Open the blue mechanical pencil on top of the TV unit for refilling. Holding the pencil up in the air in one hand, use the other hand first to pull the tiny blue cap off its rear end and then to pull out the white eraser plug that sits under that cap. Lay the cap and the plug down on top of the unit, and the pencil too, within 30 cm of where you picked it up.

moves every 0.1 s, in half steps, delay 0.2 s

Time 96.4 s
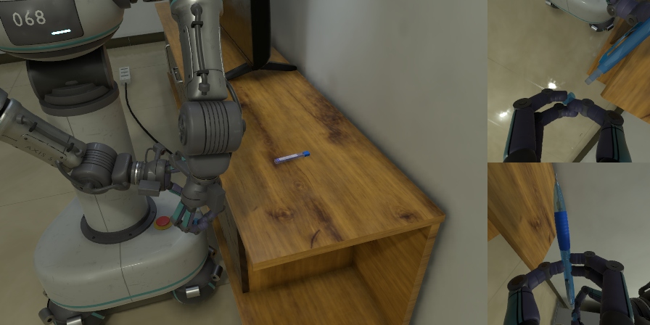C535 R480594376598521502521402494003t500491583i508505585m492505585e401543371 L478597352479598505577513562000t500504583i508494585m492505581e481516389

L582506516499500496500t500490493i500514491m500503497
L582516541498500491500t500491493m500502497
L571526569497502487500t500491494m500502498
L556532586496502485500i500513491
L544536593495500484500t500492494m500502498
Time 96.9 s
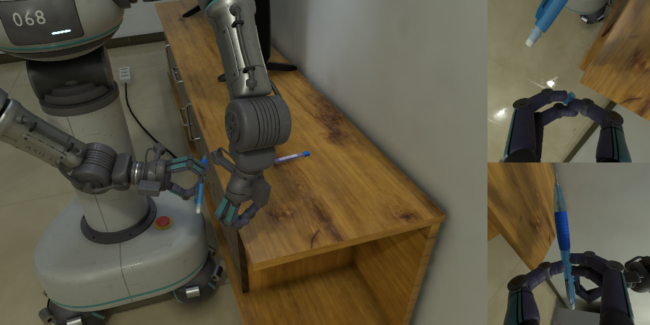C535 R480594376598521502521402494003t500491583i508505585m492505585e401543371 L495599356482598505577511562000t500504584i508494585m492505582e489519393

Rt500518485i500482483 L537538596496500483500m500501498
L533538592496502483500t500492494
L526546567497502487500
L517552540497500493500
L508550519
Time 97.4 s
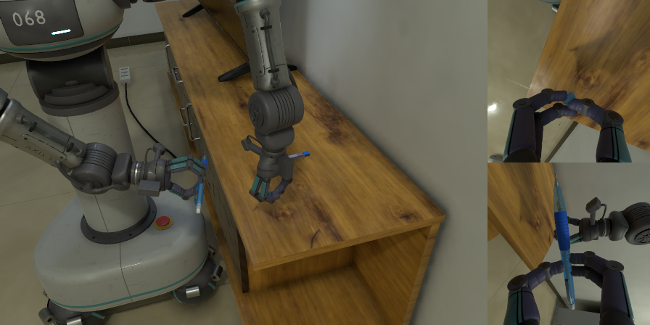C535 R480594376598521502521402494003t500491583i508505585m492505585e401543371 L507608380497600501579502561000t500504584i508494585m492504582e497515400

L502542506
L500530500
L500520500
L500510500
hold
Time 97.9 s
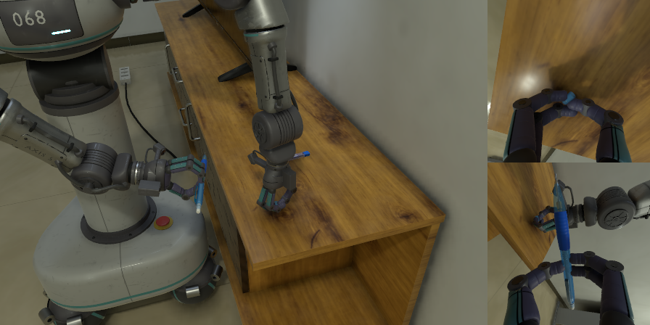C535 R480594376598521502521402494003t500491583i508505585m492505585e401543371 L509620386500600500579500561000t500504584i508494585m492504582e499524400

hold
Lt500494497i500510494m500501499
Lt500498499i500504498
Lt500501500i500501500m500499500
Li500499500
Lt500501500m500498500
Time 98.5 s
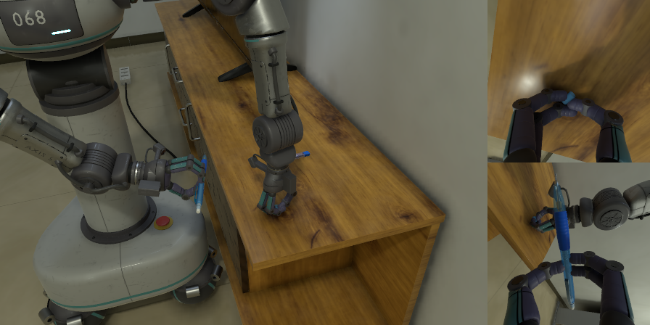C535 R480594376598521502521402494003t500491583i508505585m492505585e401543371 L509621386500600500579500561000t500504584i508493585m492504582e499526400

Lt500501500
Lt500503500i500498499m500496500
Lt500507500i500494499m500489501
Lt500510501i500490499m500484503
Lt500510502i500491499m500483503
